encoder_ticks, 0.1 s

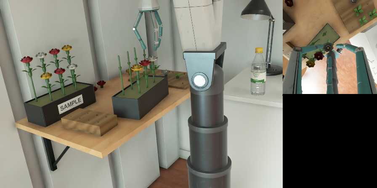R joints 86 83 -84 133 -90 91 36, 305 -293 235, 0 0 -100, -97 -23 0, 51, tips 0 -32 200, 27 15 200, -28 16 199. Torso joints 502. Base. Camera -235 845 498, 45 -82 -35, -89 -44 -10
3023,2995,1090,3560,1027,3087,2459,51,0,-32,200,27,15,200,-28,16,199,502,0,0,2048

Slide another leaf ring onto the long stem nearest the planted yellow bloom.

3023,3087,1102,3552,1042,3090,2233,46,0,-30,200,25,15,200,-26,15,199,502,0,0,2048
